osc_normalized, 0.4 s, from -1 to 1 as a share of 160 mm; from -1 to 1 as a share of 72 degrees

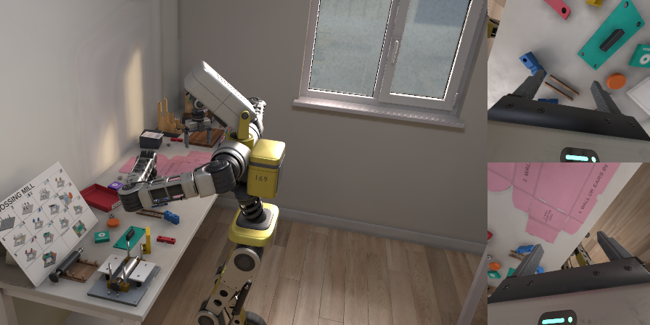R 330 -370 232, -1 0 -100, -71 -70 1, 104. L 401 28 109, 0 0 -100, 90 43 0, 90. Base. Camera -282 1430 1072, 19 -88 -44, -97 -24 6

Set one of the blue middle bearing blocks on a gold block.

[0.000, 0.000, 0.000, 0.000, 0.000, 0.000, -0.88, 0.106, -0.583, -0.073, -0.001, 0.003, 0.101, -0.64, 0.000, 0.000, 0.000]
